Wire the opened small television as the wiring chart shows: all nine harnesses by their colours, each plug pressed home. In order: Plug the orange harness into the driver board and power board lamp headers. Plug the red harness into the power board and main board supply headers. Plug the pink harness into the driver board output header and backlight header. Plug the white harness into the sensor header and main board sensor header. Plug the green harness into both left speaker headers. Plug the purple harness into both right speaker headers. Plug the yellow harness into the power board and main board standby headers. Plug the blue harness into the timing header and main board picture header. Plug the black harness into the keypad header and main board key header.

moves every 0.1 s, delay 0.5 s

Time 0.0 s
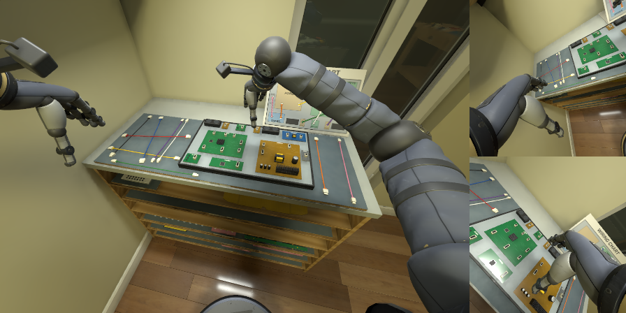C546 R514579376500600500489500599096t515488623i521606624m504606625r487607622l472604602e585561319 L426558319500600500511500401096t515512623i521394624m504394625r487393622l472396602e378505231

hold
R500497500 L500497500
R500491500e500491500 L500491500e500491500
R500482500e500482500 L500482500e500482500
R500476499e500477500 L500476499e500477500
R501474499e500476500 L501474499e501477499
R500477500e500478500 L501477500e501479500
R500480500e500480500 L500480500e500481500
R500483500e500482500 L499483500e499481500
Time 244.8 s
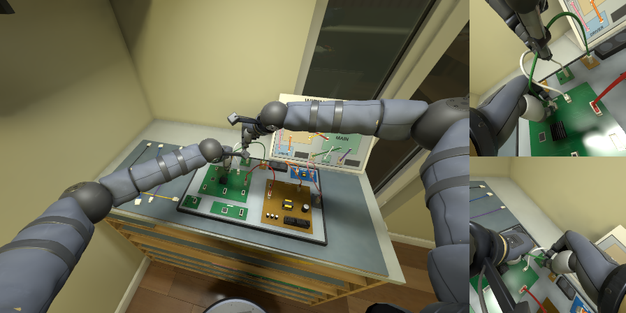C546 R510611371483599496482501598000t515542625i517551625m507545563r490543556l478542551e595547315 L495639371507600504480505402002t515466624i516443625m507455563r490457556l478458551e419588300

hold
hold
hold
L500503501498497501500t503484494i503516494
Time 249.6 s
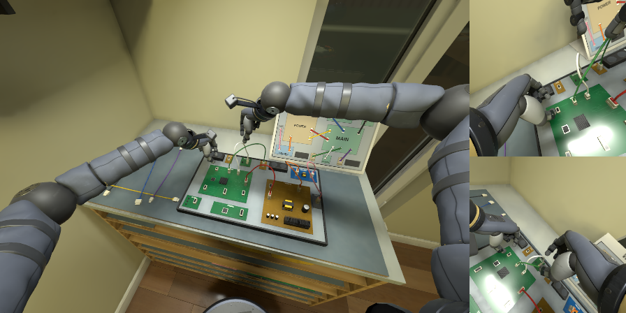C546 R509598372483599496482501598013t515527624i515566625m507544574r490540566l479539560e595540314 L481627374527596494476500403013t515473624i515434626m506457574r490460566l479461560e405582296

R500500499
hold
hold
hold
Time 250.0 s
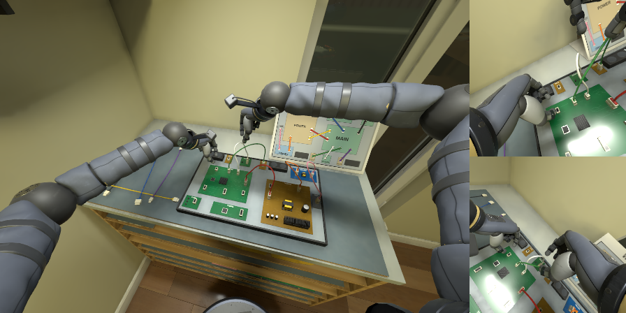C546 R509598372483599496482501598013t515527624i515566625m507544574r490540566l479539560e594540314 L481628374527596494476500403013t515473624i515434625m506457574r490460566l479461560e405582296

Ri500501500 L500495500t500499500i500503499
L500488500501501501500t500495499i500507498m500500498r500500499l500500499
L500477499502503503500t500499500i500502500m499500500r500500501l501500500
L500467499504505504500t500496499i500503499m500500499r500500499l500500499
L501458499505506504500t501493498i501507498m500500497r500500497l501500497
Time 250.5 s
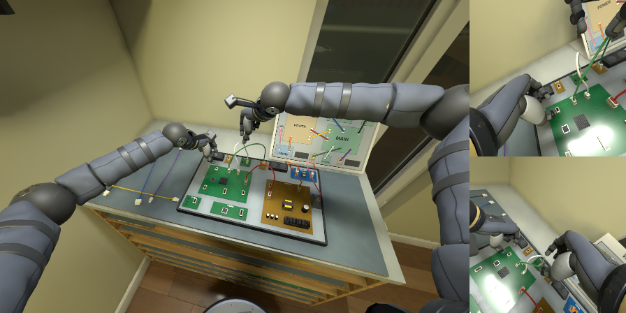C546 R509599371483599496482501598013t515527624i515566625m507544574r490540566l479539560e594540314 L480628374527596494476500403013t515473624i515434625m506457574r490460566l479461560e405583296

L501454499505506504500t500502501i500497501m500500501r500500501l500500501e497476506
L501456500505506505500i499494502r500500502e498474506
L501462500504505504500l500500502
L501473499503503503500
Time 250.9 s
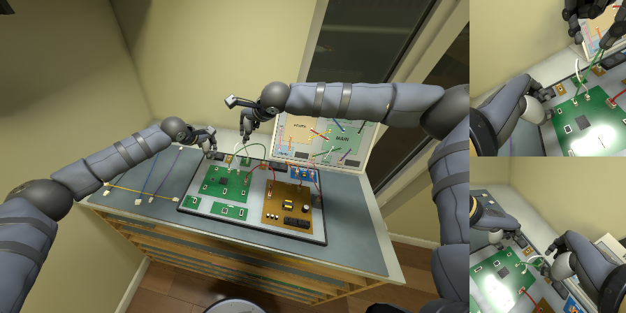C546 R509599371483599496482501598014t515527624i515567625m507544574r490540566l479539560e594540314 L480617374522597497471504404006t515469623i516439624m506457573r490460565l479461559e404578297

L501484499501502502500
L500493500
hold
hold
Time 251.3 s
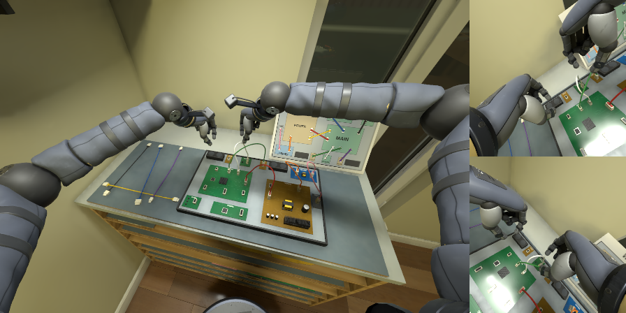C546 R509598371483599496482501598014t515527624i515567625m507544574r490540566l479539560e594540314 L480599374516599502464508407011t515472624i515435626m506457574r490460566l479461560e403569299

hold
hold
B500500499
B500500489
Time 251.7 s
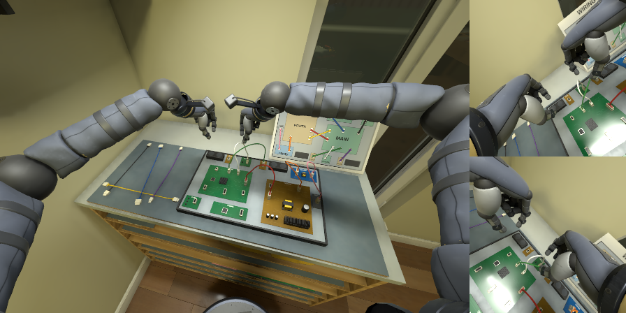C546 R509598371483599496482501598014t515527624i515567625m507544574r490540566l479539560e594540314 L480596374515599502462508408011t515472624i515435626m506457574r490460566l479461560e403566300

B500500473
R502500500 L502500500 B500500455
R504500500 L504500500 B500500444
B500500439
R502499499 L502500500501500500500 B500500443
B500500455
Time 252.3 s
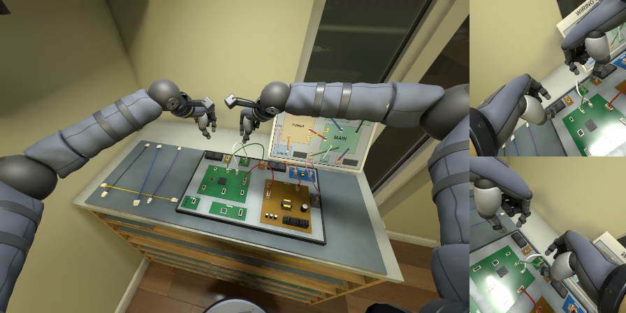C546 R509598371484599496482501598014t515527624i515567625m507544574r490540566l479539560e595540314 L481596374515599502462508408011t515472624i515435626m506457574r490460566l479461560e404566300

R497499499 L497499499 B500500472
L496499499
R496500500 L496500499
hold
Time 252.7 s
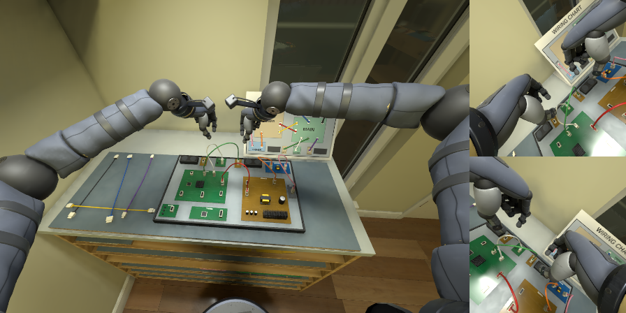C546 R509598371483598496482501598014t515527624i515567625m507544574r490540566l479539560e592540315 L481596374515599503462508408011t515472624i515435626m506457574r490460566l479461560e401566298

hold
hold
R500500498500500501500 L499500500501501501500
R498500497499499503500 L495502500503503502500
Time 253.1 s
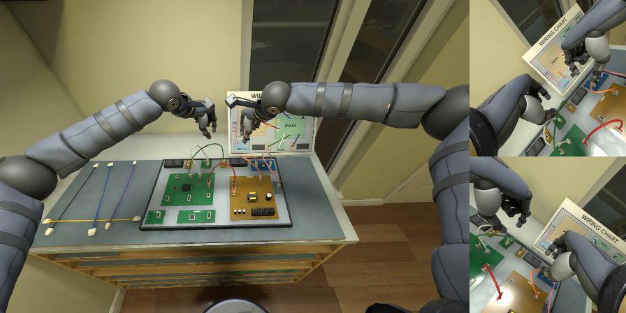C546 R509598371483598496482501598014t515527624i515567625m507544574r490540566l479539560e595540314 L480596374515599503462509408011t515472624i515435626m506457574r490460566l479461560e403566299

R496500494499498505500 L486505500505505504500
R494500491498497507500 L476509500507508507500
R493500489498496508500 L465512501509510508500
R492500488497496509500 L457514502510511509500
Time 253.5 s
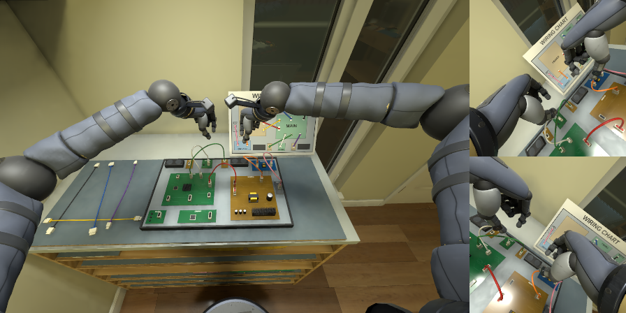C546 R509598371483598496482501598014t515527624i515567625m507544574r490540566l479539560e594541314 L480596374515599504462509408011t515472624i515435626m506457574r490460566l479461560e403567299

R491500487497496510500 L453515502510512509500
R491500487497495511500 L451516502510512510500
R492501487498495510500 L451516503510512510500e476500476
R491500486498496509500 L452516503511512509500
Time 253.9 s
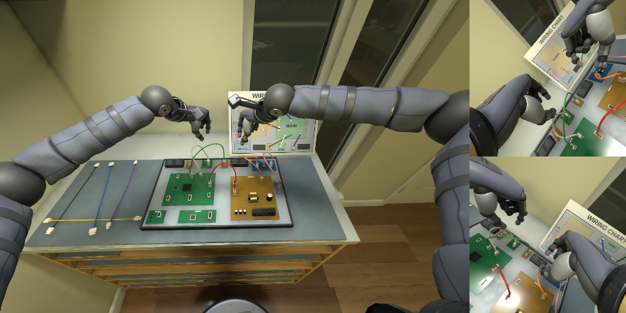C546 R506598368474596493478501598014t515527624i515567625m507544574r490540566l479539560e597543312 L470600375506599513451514414011t515472624i515435626m506457574r490460566l479461560e396568294

R488500481498497507500 L451516502511511509500
R484500474 L451517502510511510500
R479500466500500500500e494497504 L450516502510512510500
R476500461500501497500e487494508 L451517503511512510500
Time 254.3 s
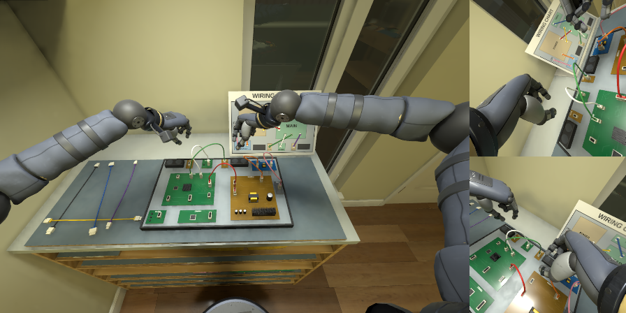C546 R502598362460591487471501596014t515527624i515567625m507544574r490540566l479539560e602547310 L449606377496596527434518427011t515472624i515435626m506457574r490460566l479461560e385570284

R477507461500501497500e483500510 L453520503511512510500
R478517465e484508510 L455524504511512510500
R481529472500499502500 L458529507511512510500
R485539478499498505500 L462534509510512510500
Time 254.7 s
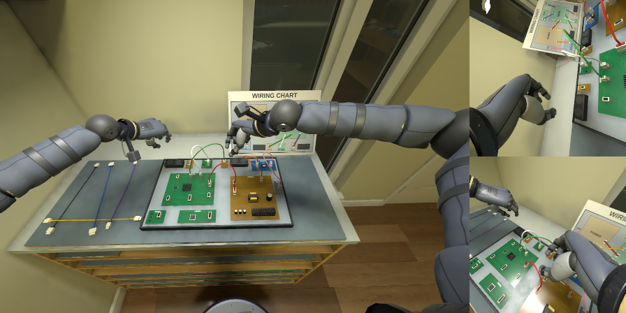C546 R494598349456588485469501595014t515527624i515567625m507544574r490540566l479539560e601549311 L424614378488588546418517445011t515472624i515435626m506457574r490460566l479461560e377571274

R486544482498497507500 L464536511511512510500
R487547484498497507500 L465538510511512510500
R488543485498497507500e496538495 L468535508510511510500e520521512
R490537487498497506500e497532494 L472529507509509508500
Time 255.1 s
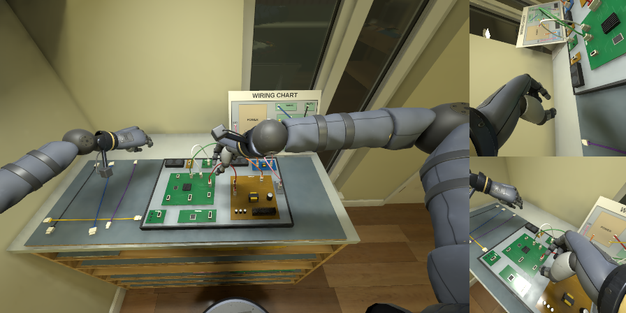C546 R486604336457589485469501595014t515527624i515567625m507544574r490540566l479539560e595551315 L407622381485579559409513460011t515472624i515435626m506457574r490460566l479461560e376577268

R494527491499498505500e498524494 L480520505506507506500
R497516494e499518495 L489514502503504504500
R499506497e499508498 L495505502502501503500
hold
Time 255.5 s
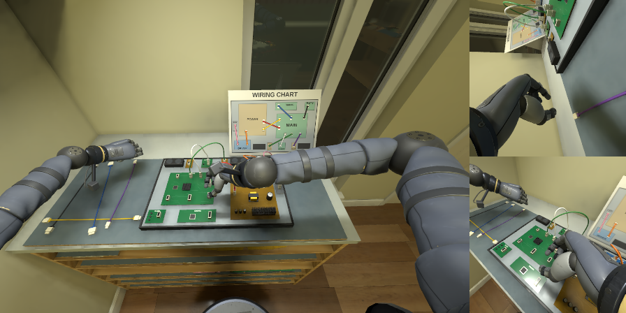C546 R479624328449584481465500594014t515527624i515567625m507544574r490540566l479539560e592569314 L392638385487567573403505478011t515472624i515435626m506457574r490460566l479461560e383589271

hold
hold
hold
hold
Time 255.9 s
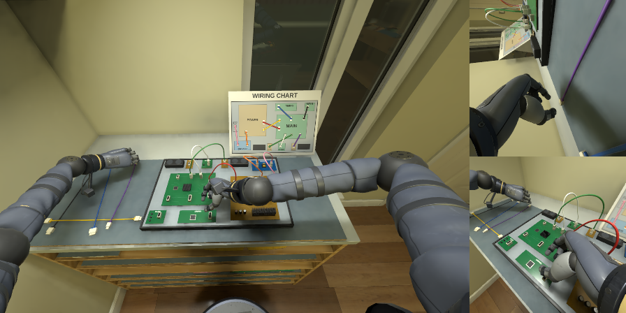C546 R477632325445581479464500593014t515527624i515567625m507544574r490540566l479539560e591577312 L386645387488561578401500485011t515472624i515435626m506457574r490460566l479461560e388592276

R500500500
hold
L500499500
hold
R500500500
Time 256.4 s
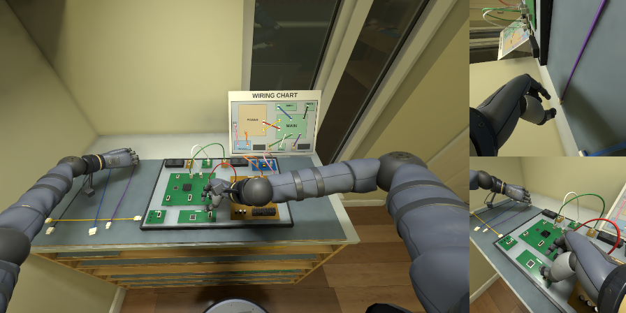C546 R477632325446581479464500593014t515527624i515567625m507544574r490540566l479539560e592577313 L386645387488561578401500485011t515472624i515435626m506457574r490460566l479461560e388592276

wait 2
L502507500
L504515501500499499500
L503517501
L501514501t500495500i500505500
L500508500
L501503500t500495500i501506500
L500503499t501495500i501507500
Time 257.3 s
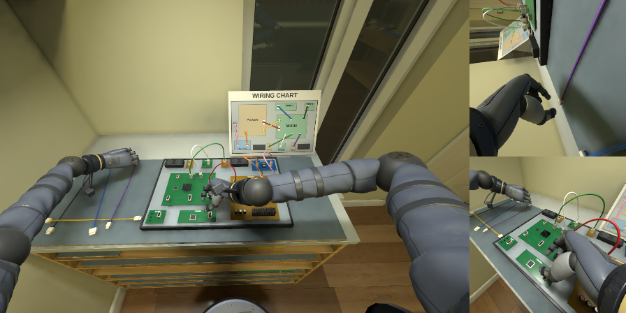C546 R477632325446581479464500593014t515527624i515567625m507544574r490540566l479539560e592577313 L387648387488562578401500484011t515472624i515435626m506457574r490460566l479461560e390593277

Lt501495500i501507500
Lt500495500i501509499
Lt500497499i501508498
Lt501490496i502514495m500500498r500500498l500500498
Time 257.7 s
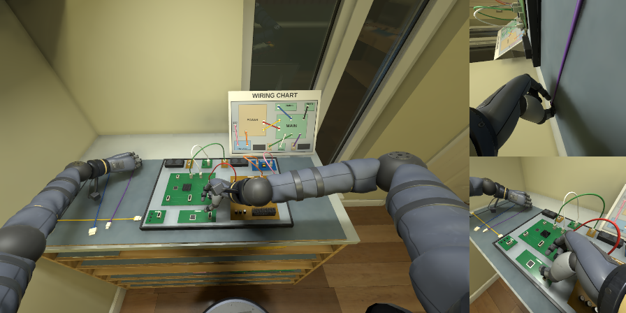C546 R477632325446581479464500593014t515527624i515567625m507544574r490540566l479539560e591577313 L387651388488561578401501484007t514469625i515438626m506457574r490460566l479461560e392595278

Lt502483494i504521492m500500497r500500497l501500497
L498501498t502481493i504523490m500500497r500500497
L497498496498500499500m500500497r500500497l501499497
L498495493496500498500m500500497r500500497
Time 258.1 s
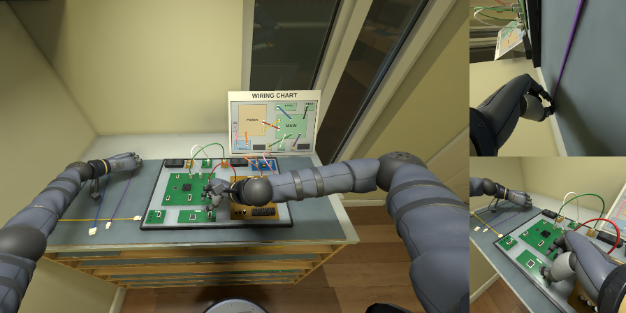C546 R477632326445581479464500593014t515527624i515567625m507544574r490540566l479539560e591577313 L387651388488561578401501484002t514466625i515441627m506457574r490460566l479461560e392595279

L498491490496499497500t505482494m500500497r500500497l500500498
L499483488496499494500t509482494i497520491m500500497r500500497l500500498
L500475486495500492500t510487496i495515494m500500497l500500498
L501470482493500491500t510492498i498510497m500500497r500499497l500499498
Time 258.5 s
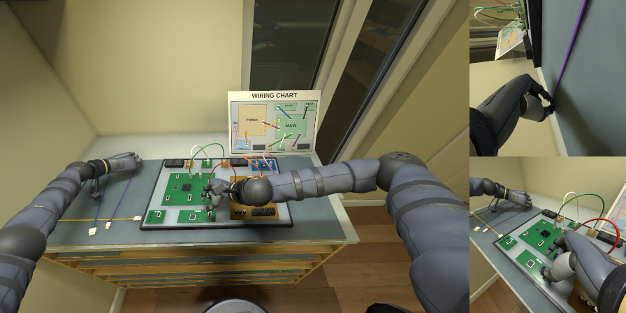C546 R477632325445581479464500593014t515527624i515567625m507544574r490540566l479539560e591577313 L388650388488561578401501484000t514464624i521442627m506457571r490460563l479461557e391594278

L501466480492499490500t507489497i502510497m500500497l500499498e478481481
L500462477491499488500t502488496e478479480
L500458475490498487500t500487495i502513495m500499498r499499499l500499499e479479480
L500456473490498487500t499485495i502515494e480478478
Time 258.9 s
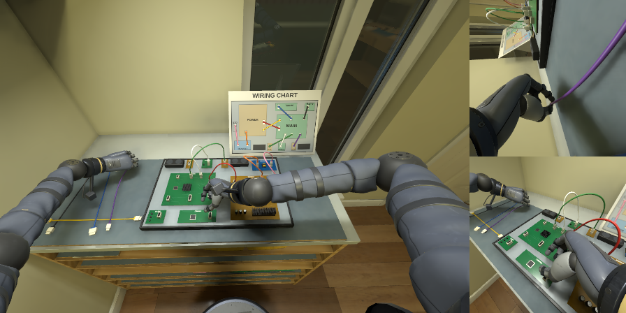C546 R477632325446581479464500593014t515527624i515567625m507544574r490540566l479539560e592577313 L388643382493567573402509482001t513465625i516443626m506456567r491460559l479460554e385592272

L499456472489497488500t500484494i502517493r499499499
L498456472488496489500t501482494i503519493r500498499
L497457472488495490500t501480493i504520492
L495459471487494492500
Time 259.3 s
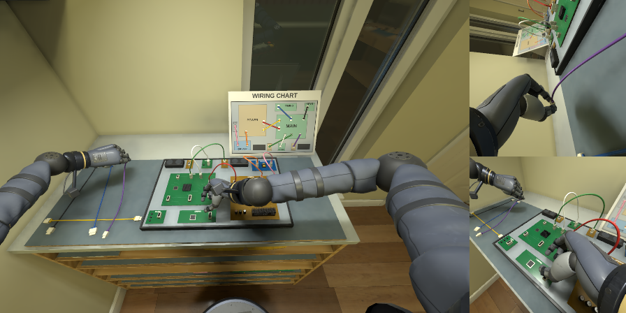C546 R477632325446581479464500593014t515527624i515567625m507544574r490540566l479539560e592577313 L388627372503577564405522478001t518465624i516442626m506456564r490459557l479459552e375584263

L494459471486493494500i501522491
L494460471486492496500t504482493i497522490
L494463472486491497500
L496466474486490498500t506481493i504521492
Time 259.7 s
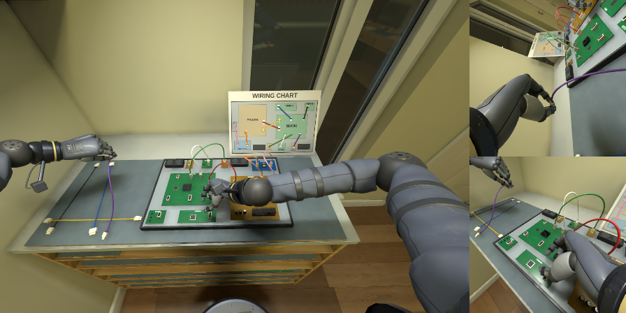C546 R477632325445581479464500593014t515527624i515567625m507544574r490540566l479539560e591577313 L388609359513585550411533467001t518465624i519443627m506455563r490457556l478459551e368574252

L499469477487489499500
L502473481489488500500
L506476485490487501500
L510478490492486501500
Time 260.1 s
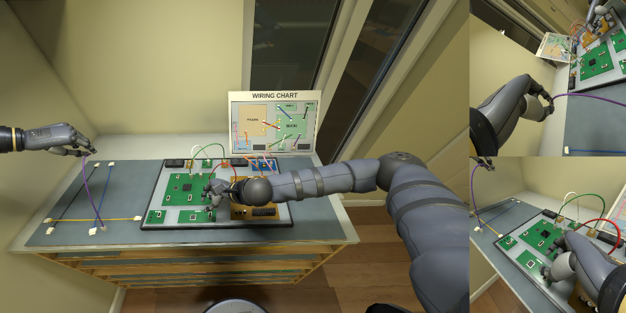C546 R477632325446581479464500593014t515527624i515567625m507544574r490540566l479539560e592577313 L385592346514593534419530450001t516465624i516443626m506455563r490457556l478459551e364564243

L514482493493485501500
L518486498494484501500
L522488502496483501500
L525491505498482502500
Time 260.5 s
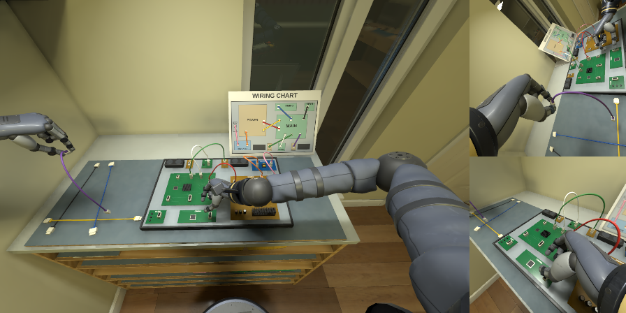C546 R477632325446581479464500593014t515527624i515567625m507544574r490540566l479539560e592577313 L385581338510597521428521434001t517465624i519443627m506455563r490457556l478459551e363558238

L527493507499482502500t502482494i501519492e500496511
L528494508499482502500t502480493i501521491e503499518
L528494508499481502500t502483494i500518492e504500524
L528496506499481502500t502485495i499516493
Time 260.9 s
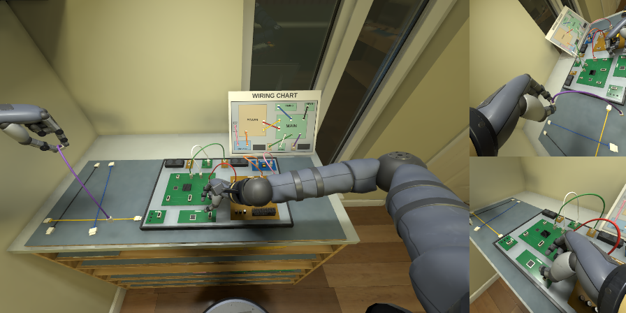C546 R477632325446581479464500593014t515527624i515567625m507544574r490540566l479539560e591577313 L391574335504599513445513418001t517465624i519443627m506455563r490457556l478459551e363557238

L528497503499482501500t503483494i501518493
L527499499498482500500t502481493i503519493
L526501496498482499500t502480492i504520492
L524503493498483499500t502480493
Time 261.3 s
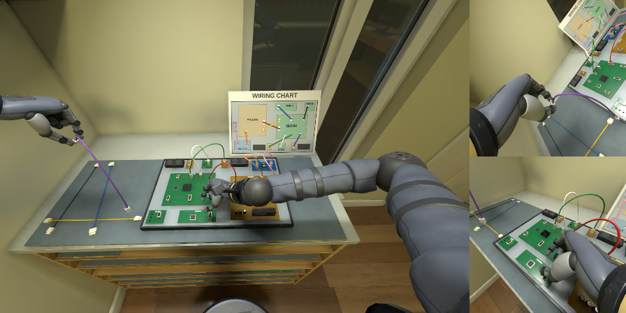C546 R477632325446581479464500593014t515527624i515567625m507544574r490540566l479539560e591577313 L403571338497599512469510406001t517465624i519443627m506455563r490457556l478459551e364556246

L523504491497483498500i502521491
L521504490497484497500i495522489
L518505489498487497500t507485495i493520491
L515506488498489498500t510483494i496521490
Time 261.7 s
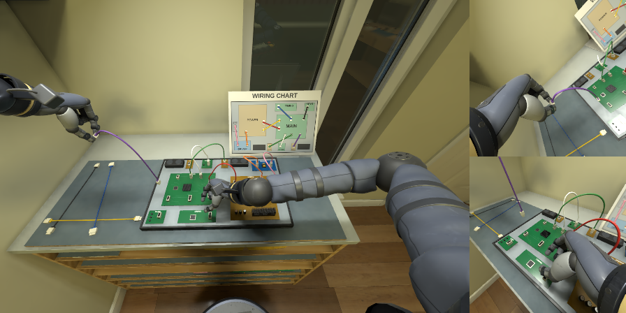C546 R477633325446581479464500593014t515527624i515567625m507544574r490540566l479539560e591577313 L414570339494599508496508400001t518465624i516443626m506455563r490457556l478459551e367556257

L512506488498491497500t511483494i500518493
R499500500499500501500 L509505490498493497500t505488496i500511496
L507504492498494498500t499489497i500509497
R500500501 L506503495499496499500i500510497
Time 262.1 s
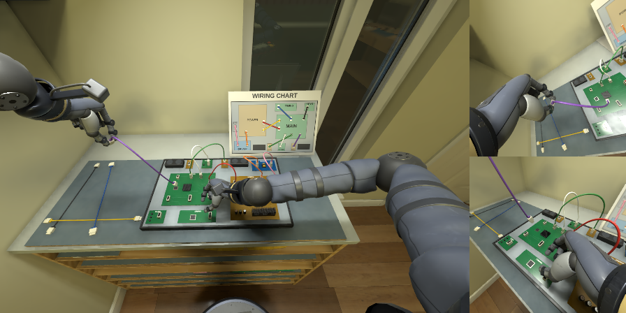C546 R477633325446581479464500593014t515527624i515567625m507544574r490540566l479539560e591577312 L425572334496600503522504403000t512464624i520444626m506455563r490457556l478459551e370556265

L504501497499498499500t498490497
L502500498499499500500
L500500499
hold
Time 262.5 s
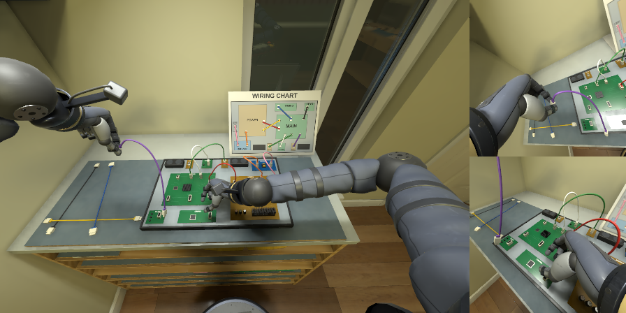C546 R477632325445580478463500593014t515527624i515567625m507544574r490540566l479539560e591578313 L429575330500600501534501406001t520466625i516443626m506455563r490457556l478459551e372556269

hold
hold
Lt499490497
hold
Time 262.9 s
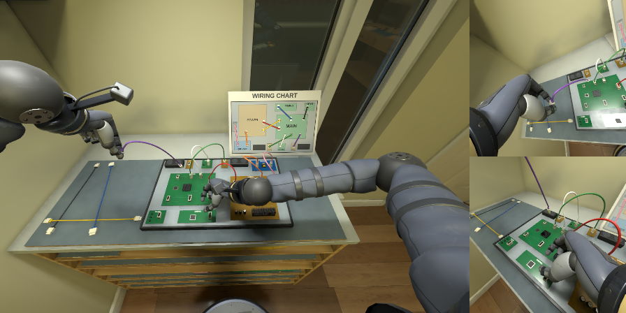C546 R477632326445580478464500593014t515527624i515567625m507544574r490540566l479539560e591577312 L430575329500600500536500407001t518465625i516442627m506455563r490457556l478459551e373556270

hold
hold
hold
hold
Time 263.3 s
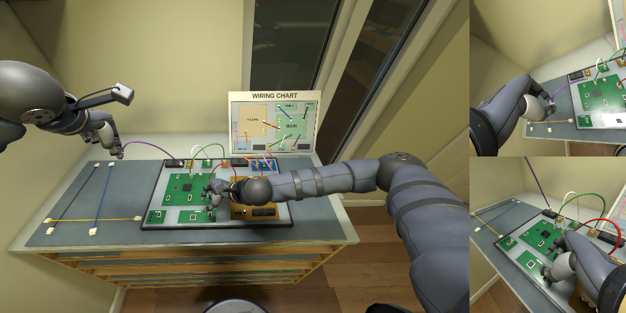C546 R477632326445581478464500593014t515527624i515567625m507544574r490540566l479539560e592577312 L430575329500600500536500407001t517465625i516442627m506455563r490457556l478459551e373556270

hold
hold
hold
Lt499491497i502512496
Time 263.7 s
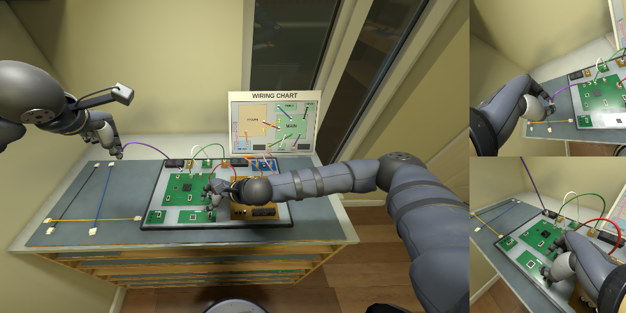C546 R477632326445581478464500593014t515527624i515567625m507544574r490540566l479539560e592577313 L430575329500600500536500407001t516465625i516442627m506455563r490457556l478459551e373556270

hold
hold
hold
hold
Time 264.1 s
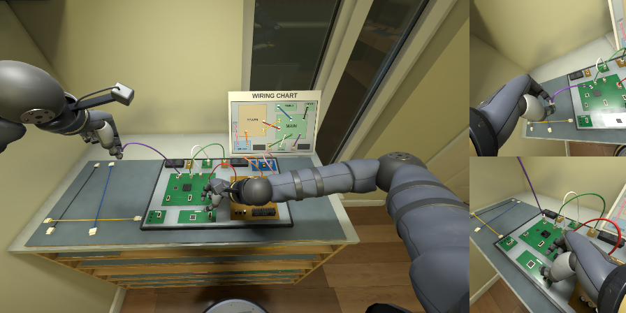C546 R477632326445581478464500593014t515527624i515567625m507544574r490540566l479539560e592577313 L430575329500600500536500407001t516465625i516442627m506455563r490457556l478459551e373556270

hold
hold
hold
hold
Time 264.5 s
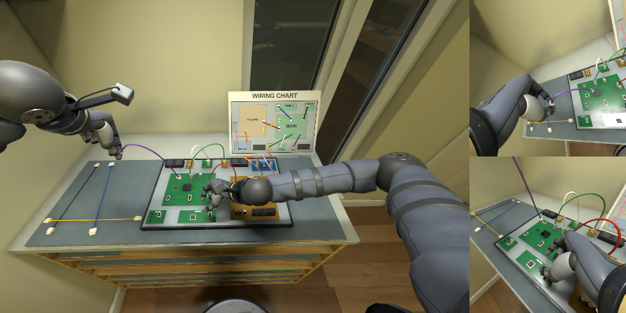C546 R477632326445581478464500593014t515527624i515567625m507544574r490540566l479539560e592577313 L430575329500600500536500407002t515466625i516443626m506455563r490457556l478459551e373556270

hold
hold
hold
hold
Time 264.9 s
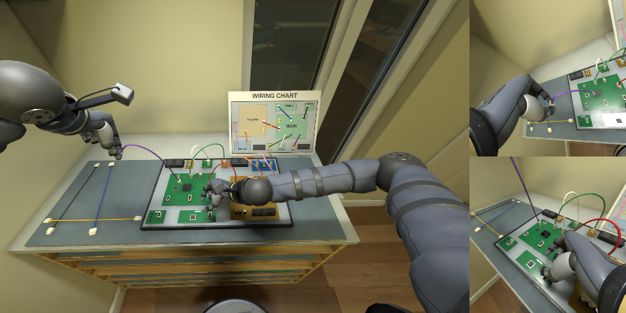C546 R477632326445581478464500593014t515527624i515567625m507544574r490540566l479539560e592577313 L430575329500600500536500407002t515466625i516443626m506455563r490457556l478459551e373556270

hold
Lt502489497i502510497
hold
hold
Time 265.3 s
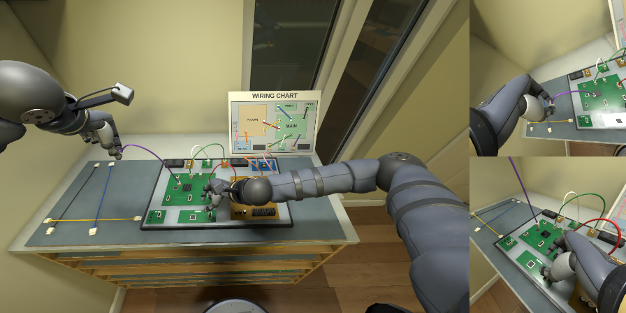C546 R477632326445581478464500593014t515527624i515567625m507544574r490540566l479539560e592577313 L430575329500600500536500407002t515466625i516443626m506455563r490457556l478459551e373556270

hold
hold
hold
hold
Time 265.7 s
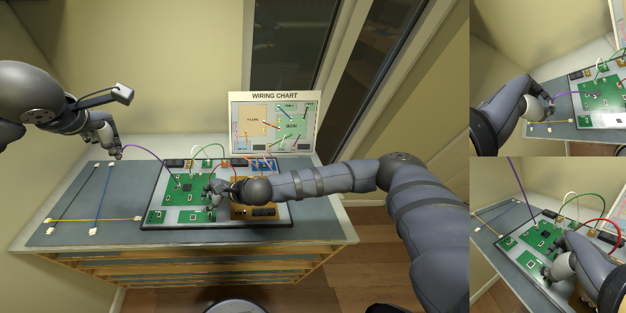C546 R477632326445581478464500593014t515527624i515567625m507544574r490540566l479539560e592577313 L430575329500600500536500407002t515466625i516443626m506455563r490457556l478459551e373556270

hold
hold
hold
hold
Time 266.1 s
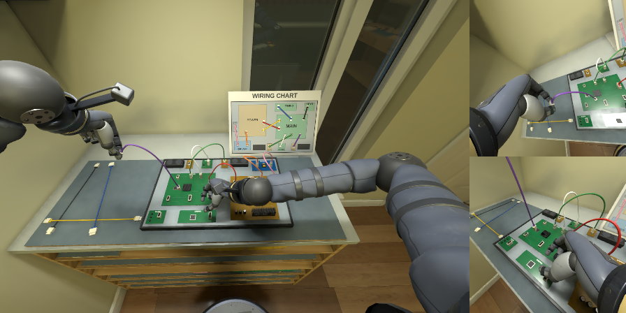C546 R477632326445581478464500593014t515527624i515567625m507544574r490540566l479539560e592577313 L430575329500600500536500407001t515466625i516442627m506455563r490457556l478459551e373556270

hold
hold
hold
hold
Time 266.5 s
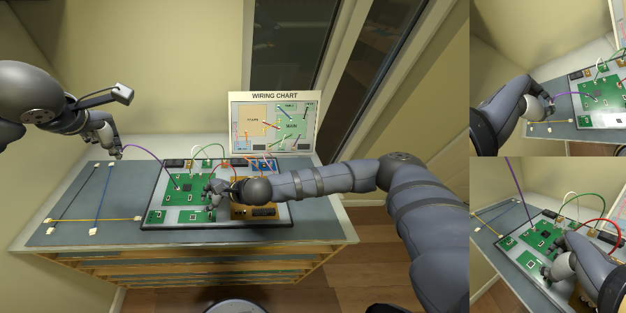C546 R477632326445581478464500593014t515527624i515567625m507544574r490540566l479539560e592577313 L430575329500600500536500407001t515466625i516442627m506455563r490457556l478459551e373556270

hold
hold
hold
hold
